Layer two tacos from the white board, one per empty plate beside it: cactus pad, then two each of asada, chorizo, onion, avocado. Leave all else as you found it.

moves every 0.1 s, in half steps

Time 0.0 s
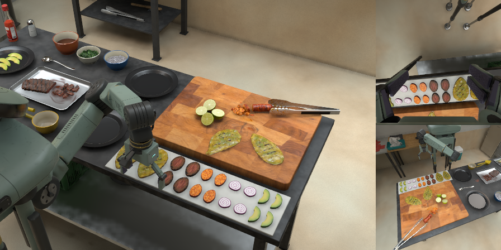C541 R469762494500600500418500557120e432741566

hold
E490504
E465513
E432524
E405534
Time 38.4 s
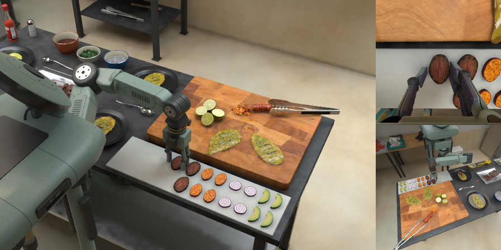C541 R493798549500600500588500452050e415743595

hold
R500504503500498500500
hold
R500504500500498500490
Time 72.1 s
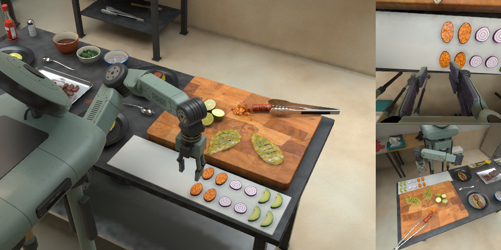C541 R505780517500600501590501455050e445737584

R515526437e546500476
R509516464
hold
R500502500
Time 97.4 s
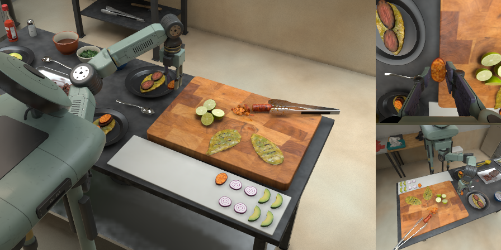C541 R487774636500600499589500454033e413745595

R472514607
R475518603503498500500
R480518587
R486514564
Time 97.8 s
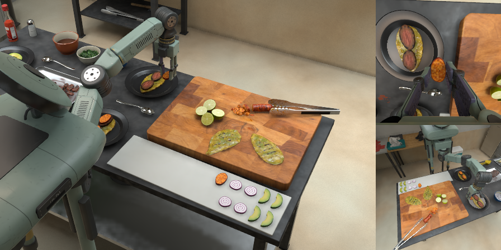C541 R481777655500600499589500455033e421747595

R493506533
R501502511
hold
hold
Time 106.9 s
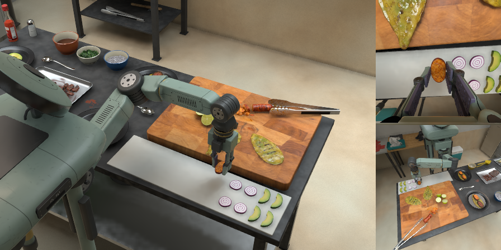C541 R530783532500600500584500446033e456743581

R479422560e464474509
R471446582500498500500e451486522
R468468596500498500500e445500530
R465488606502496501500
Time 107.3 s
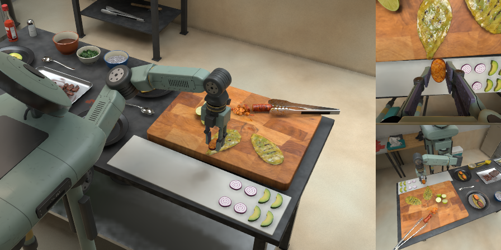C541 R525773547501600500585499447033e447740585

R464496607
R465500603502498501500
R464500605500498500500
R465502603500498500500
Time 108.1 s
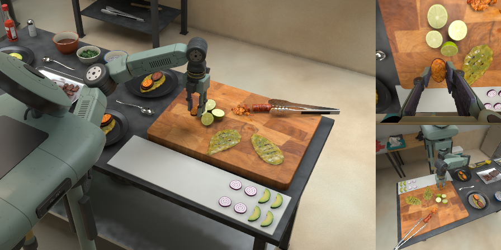C541 R510773591500600499587500450033e425744594

R464500607e463488501
R465498603501498498500e472490500
R465500603501496498500
R465500603
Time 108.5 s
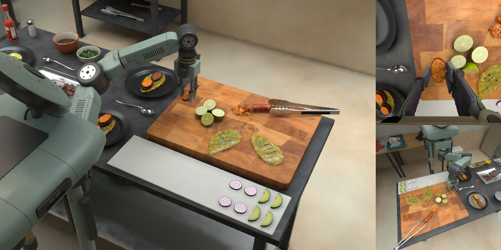C541 R502773613500600499588499452033e419743594

R466500604502498501500
R465502606502498501500
R465506603
R465508603503496500500
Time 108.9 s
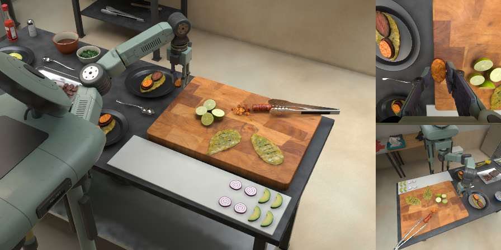C541 R494773636500600499588500453033e421744594

R466510601
R468514603
R471518595503498500500
R475518581507498498500
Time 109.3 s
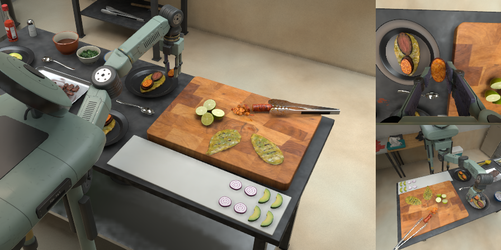C541 R487776657500600499589499455033e431746593

R483514559513498497500
R491506534
R498502512506500499500
R504500501
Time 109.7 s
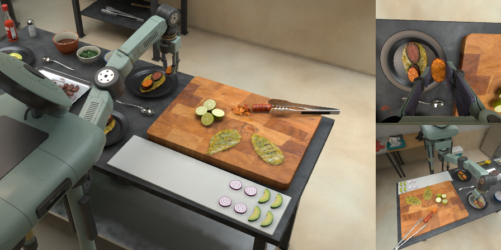C541 R484778664502600504589500455033e433747593

hold
hold
hold
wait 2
R501500498
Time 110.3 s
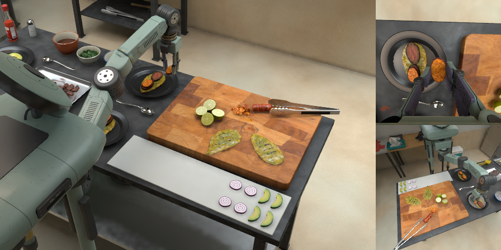C541 R484778664502600505589500455033e433747593

hold
hold
hold
R491506511501502498500
R478512523
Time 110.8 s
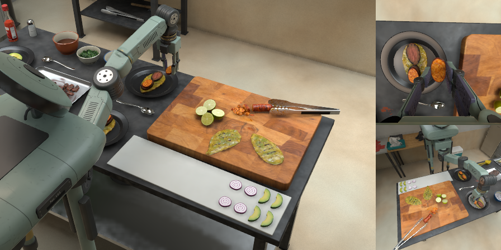C541 R484778665502600505589500455033e432747593

R462522536504502498500
R456526544507504498500
R450534552508504499500
R450540552508504499500
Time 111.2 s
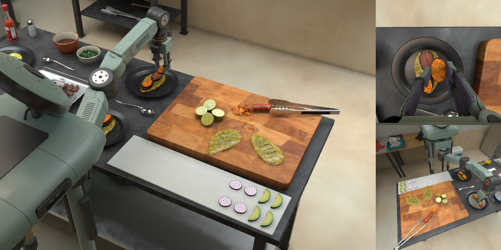C541 R474785675503599509588502452033e428750595

R457546543506504499500
R470546530503504500500
R487540515500502500500
R495530506
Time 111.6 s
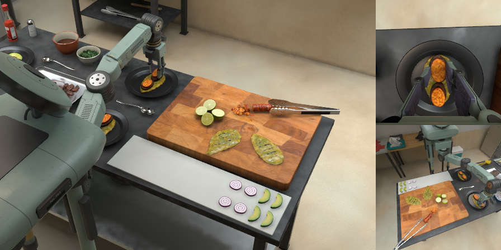C541 R469794680504599511587502451033e424754597

R499516502
R500504500500500500500
hold
hold
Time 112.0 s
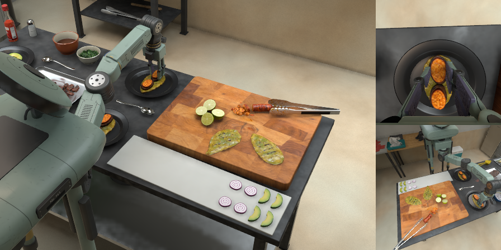C541 R469795681504599511587502451033e423755598

R500500500499500502509
hold
R500500500500500500500
hold
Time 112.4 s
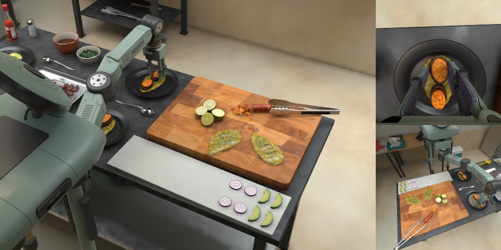C541 R469795680503599510587502451042e424755597

R500496500
R503480500503500500500
R501456498504500498500
R503428487505496497500
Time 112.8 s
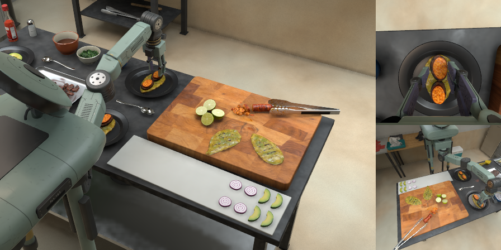C541 R469790680504599512587502451042e424753597

R510414472503490497500
R521420442490486502500
R533440416481486505500
R540466398479486506500
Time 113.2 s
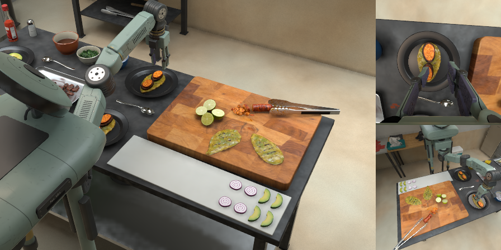C541 R474774667502600506591500459042e425745594

R536486393485484506500
R537496388490484502500
R538500387494484501500
R540500385497484500500
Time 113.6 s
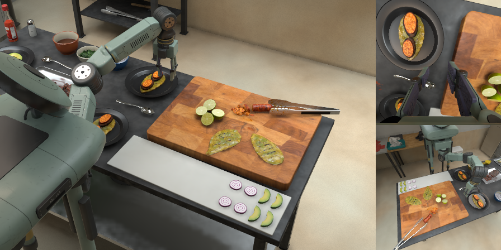C541 R482773644500600501595500470042e414743595

R539500390497484500500
R542502389496484499500e484500500
R542502389496484499500e494500501
R542502389497484500500e503496497
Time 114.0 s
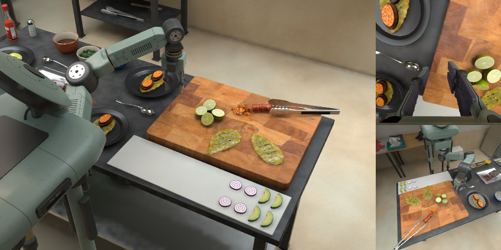C541 R490773621500600501598500482042e409742594

R541500386497484500500
R542500389497484500500
R540500391498484499500
R542502389498484499500
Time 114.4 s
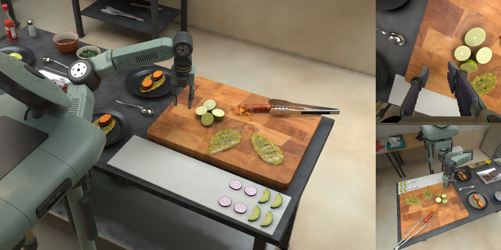C541 R498772601500600501600500492042e412739593

R541502386498484499500
R542500389497484500500
R542500389497484500500
R542500389498484499500e553486486
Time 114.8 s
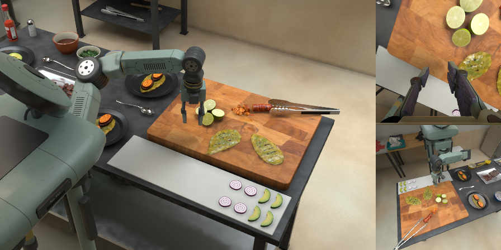C541 R507773574500600501600500505042e420734590

R540500391498486499500e562508494
R542500389498486499500e569506489
R542502389497484500500e569496479
R540500391498484499500e576504477
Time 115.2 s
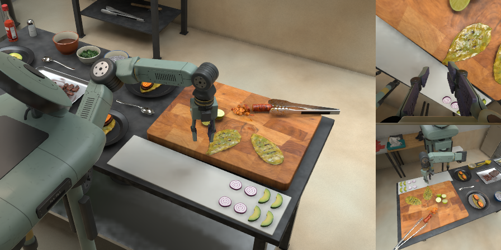C541 R515773554500600500599500515042e434734587

R540500391498484499500e580506472
R540504391500484500500
R539508392500484500500e570488456
R539514392498486499500e579512461
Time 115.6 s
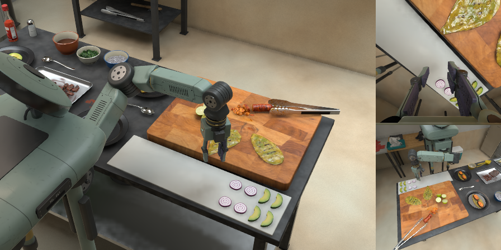C541 R523773531500600501596500526042e450733579

R539522395498486499500e578518458
R538530400498484499500e571510452
R536534403498484499500
R529532420498490499500
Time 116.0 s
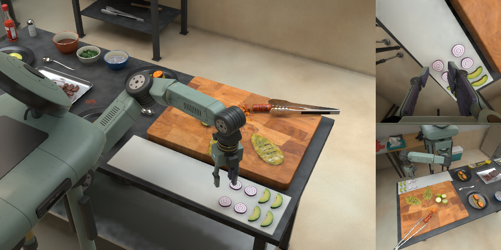C541 R532780507500600500592500538042e466735568

R521526442498494499500
R511516470
R505506491
R500500500500500500500
hold
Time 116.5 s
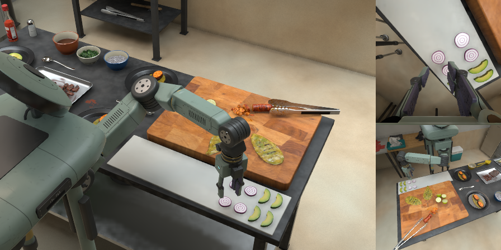C541 R534783502500600500592500540042e470736564

R500502500500500500508
R499512507
R497526513
R496538515500498500500
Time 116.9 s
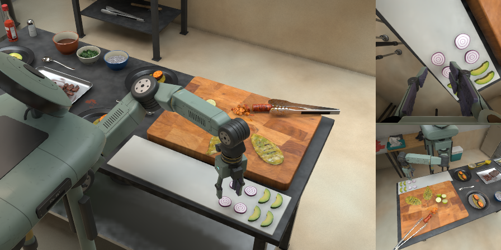C541 R534785503500600500592500540050e470737565

R494544513
R494544511500498500500
R496544507
R499536504
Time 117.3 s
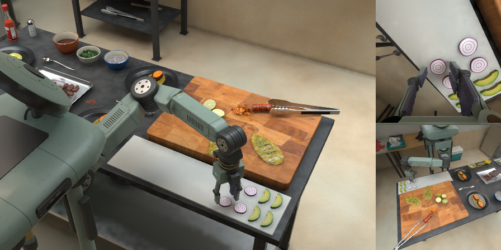C541 R533794505500600500591500541050e469740568

R500524500
R500512500
hold
R500500500
hold
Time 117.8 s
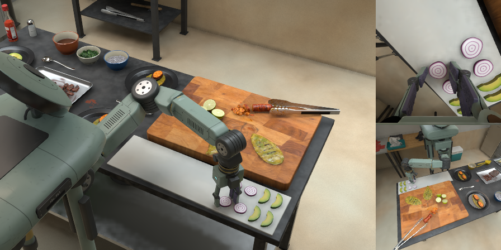C541 R533798505500600500591500541050e469741569

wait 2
R500500500500500500482
R500502500
hold
R500502500
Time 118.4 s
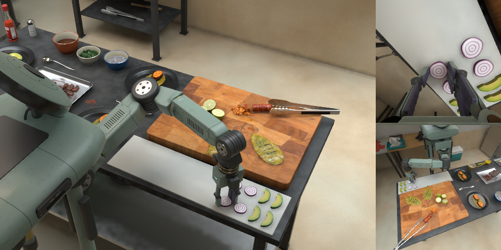C541 R533798505500600500591500541038e469741569

hold
R500502500
hold
hold
R500482500
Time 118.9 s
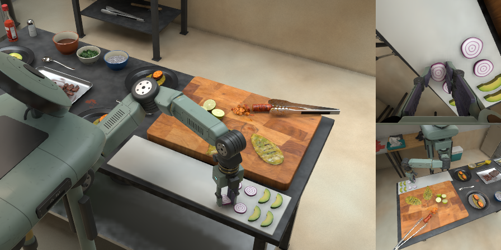C541 R533798505500600500591500541033e469741569

R499460502e497490497
R489432507500506500500
R476420519500512500500
R454424537500518500500
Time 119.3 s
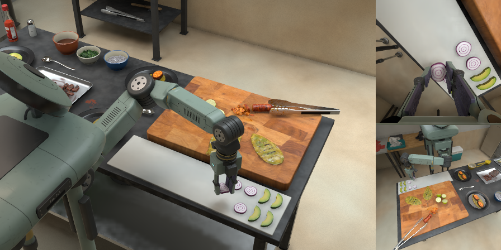C541 R531786507500600500593500537032e466737569

R431442552500522500500
R420468563500524500500e426504559
R414486567500524500500
R412498570500524503500
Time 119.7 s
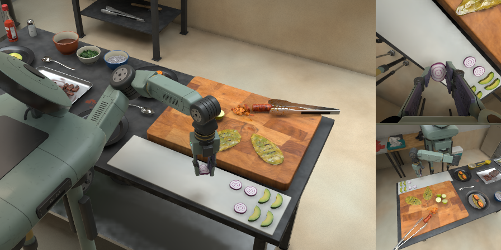C541 R515778519501600500598499521032e451736580

R409500570500522503500
R410502569500522503500e413534553
R409502570500524503500e411542549
R413502568500524503500e400526537
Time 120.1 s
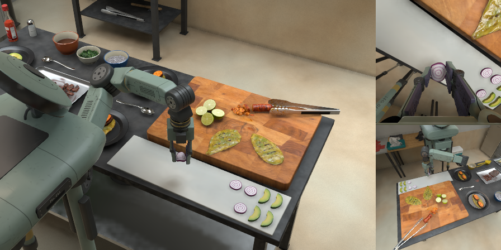C541 R494778535501600500600499503032e432743592

R412502570500524503500e385516527
R409500570502524501500e376508515
R409502570502524501500e362496501
R410502569500522503500e361494490
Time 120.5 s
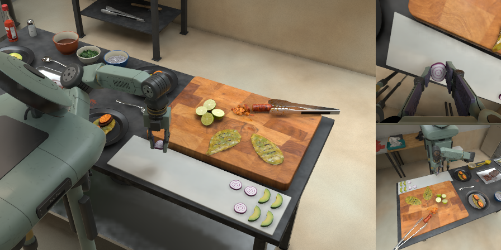C541 R478778548501600500599499488032e405745595

R411500567500522503500e366496478
R413500568500522503500e369500468
R413500568499524502500e374504459
R412502570500524500500e378502447
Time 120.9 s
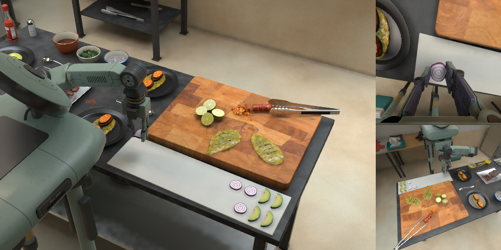C541 R457778564501600499595499469032e377745589

R412500570502522501500e381492434
R413500568502522501500e400496433
R418500562502522501500e415500436
R430500554502516501500e433494440
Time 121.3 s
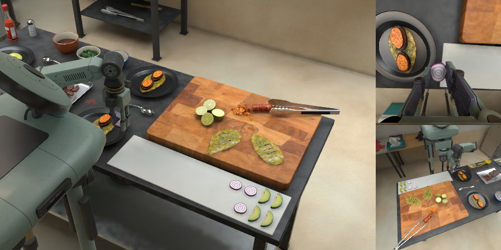C541 R439778578501600500589499455032e355746576

R450500539502510501500e455486450
R474500523e479488472
hold
hold
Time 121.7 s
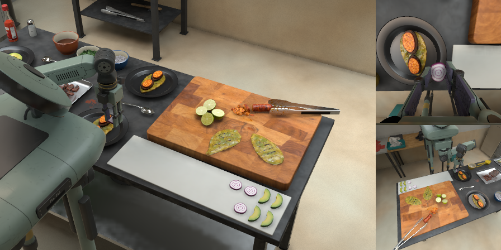C541 R434778582500600500588500452032e349744569

hold
R486504504
R471510507
R456518513e463504460
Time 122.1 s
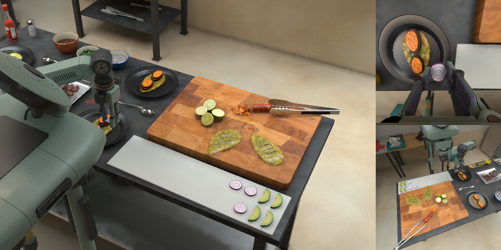C541 R431779583500600500588500452032e347746568

R445522517e456502446
R435528519e453512444
R432536520e455512438
R446542515e464514450
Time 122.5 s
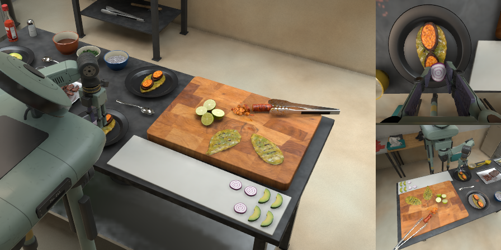C541 R417786587500600500588500452032e337747555

R464542509e477520471
R484536507
R493528502
R500516500
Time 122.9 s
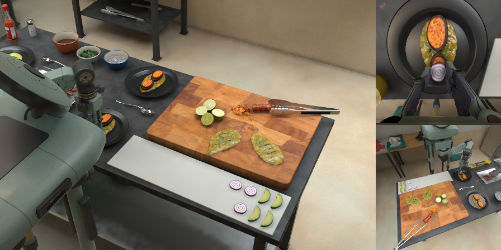C541 R414793588500600500588500452032e333751552

hold
R500500500
hold
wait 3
R499500502
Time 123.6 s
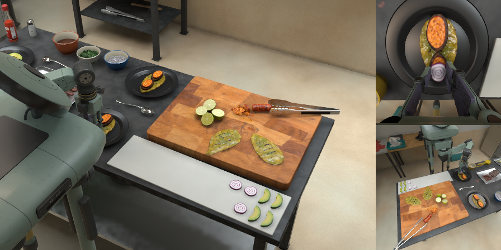C541 R414793588500600500588500452032e333752552

hold
hold
hold
R500500500500500500515
hold
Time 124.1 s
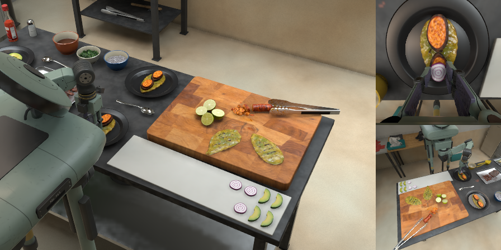C541 R413793588500600500588500452033e333752551

hold
hold
hold
hold
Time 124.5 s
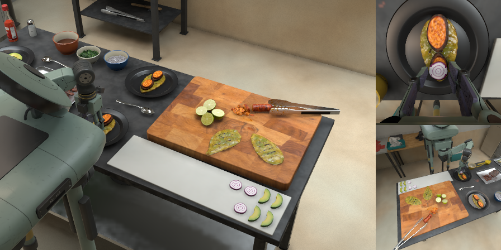C541 R413793588500600500588500452048e333752551

R500490500
R503472500
R518456491500504500500
R545450477500510500500
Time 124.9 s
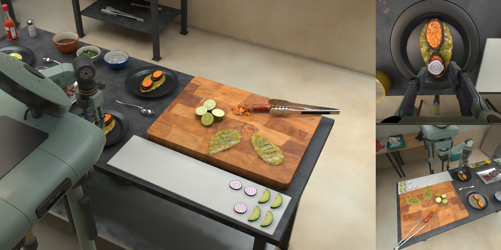C541 R415788587500600500587500451047e334749552

R570458462499514502500
R588474453499518502500
R595490451500520500500
R597498448498522499500
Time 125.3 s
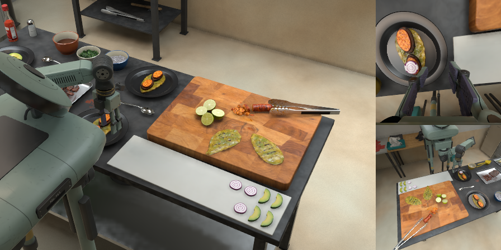C541 R434782577499600501580501440048e345739562

R600500447498522499500e578480572
R600502447498522499500e591498585
R597504451498520499500e603514589
R599502449500520497500e610508577
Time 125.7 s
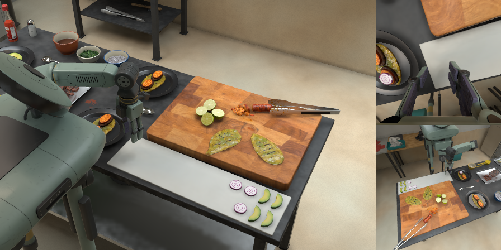C541 R455782567499600500569501428048e365737578

R599502449500520497500e619510569
R600502447498522499500e625500553
R599502449498522499500e629506544
R596502449501522498500e630510534
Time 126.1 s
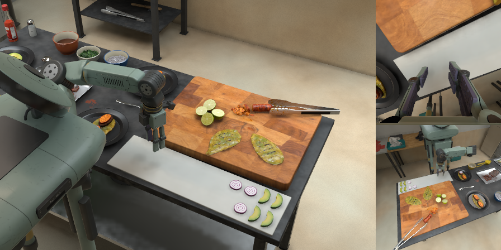C541 R475782556499600500557500418048e390737590

R597502448501522498500e628502520
R599502449500520497500e621494504
R599500449500520497500e627514503
R599502449500522497500e625520496
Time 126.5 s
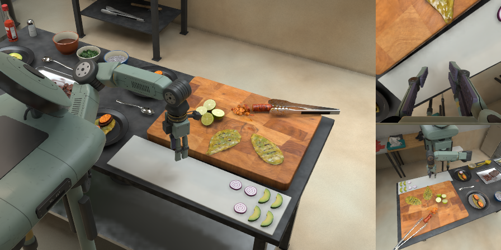C541 R496782545499600500544500410047e418738592

R599504449498522499500e618510483
R599502449500522500500e608498469
R600500450501522498500e604496461
R597502451500520497500e597502458
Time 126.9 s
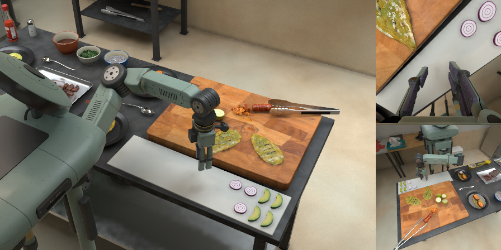C541 R514783535499600500531501405047e442739586

R596502452500520497500e592504454
R593502452500520497500e587508450
R584502458500518497500
R565502468500512497500
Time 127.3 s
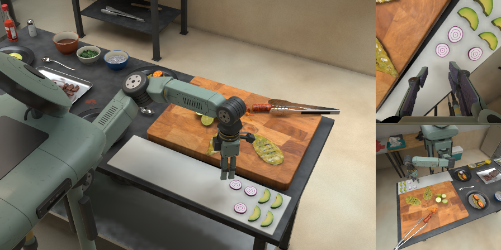C541 R533783525499600500517500402048e461740575

R544500481500506497500
R522500492
hold
hold
